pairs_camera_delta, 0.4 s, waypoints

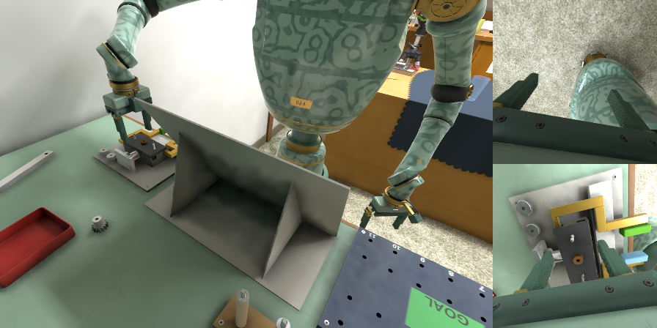R -318 -95 744, -5 79 61, 57 -48 67, 70. L 460 212 888, -5 79 61, -100 0 -8, 110. Base. Camera 1277, 4 -79 -61

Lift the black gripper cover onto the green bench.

R: position x=-1 y=+20 z=+15 rotation rx=-0.1 ry=-0.1 rz=-0.1 | L: position x=+0 y=+0 z=+0
